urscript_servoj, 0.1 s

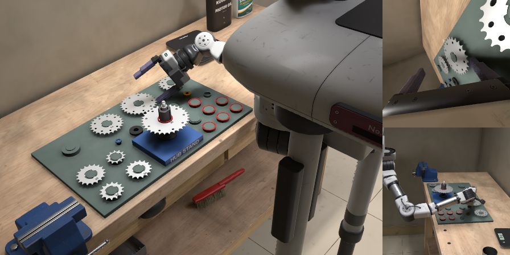R joints 73 62 -72 91 109 -68 35, 808 -99 75, 40 77 -49, -23 -44 -87, 110. Torso joints 661. Base. Camera -149 628 840, 57 -54 -62, -71 -70 -6
servoj([1.2727, 1.0828, -1.2634, 1.5916, 1.9064, -1.1918, 0.6113])
rq_move(0)
set_torso([0.661])
set_base([0.000, 0.000, 0.0000])

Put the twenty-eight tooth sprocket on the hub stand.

servoj([1.2489, 1.0840, -1.2637, 1.5912, 1.8933, -1.1750, 0.6285])
set_base([0.000, 0.000, 0.0001])
